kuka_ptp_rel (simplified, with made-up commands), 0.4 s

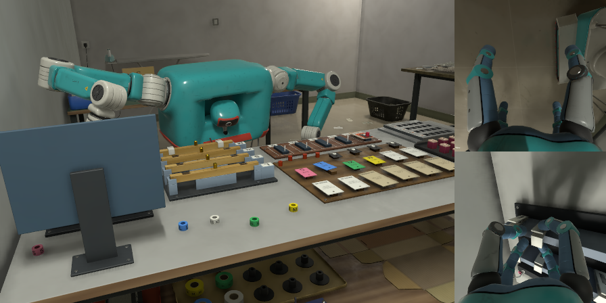R joints 110 108 -106 114 82 -97 -10, 356 -580 887, -9 -46 -88, 82 48 -33, 29, tips 0 -17 118, 26 0 122, 0 26 122, -13 0 117. L joints -6 84 -51 134 -147 55 8, 147 398 545, 0 0 -100, 55 -83 0, 126, tips 0 73 123, 73 0 123, 0 -73 123, -73 0 123. Torso joints 284. Base. Camera 1358 -677 1241, -83 45 -33, 49 87 -4

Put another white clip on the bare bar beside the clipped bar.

R: PTP_REL {A1 3.92, A2 -0.10, A3 5.78, A4 -2.33, A5 3.06, A6 -8.65, A7 -3.28}
R: GRIP(42.1)
R: SET_thumb({thumb_x 0.0, thumb_y -17.1, thumb_z 7.1})
R: SET_index({index_x 25.5, index_y 0.0, index_z 12.9})
R: SET_middle({middle_x 0.0, middle_y 25.3, middle_z 12.4})
R: SET_ring({ring_x -23.5, ring_y 0.0, ring_z 11.8})
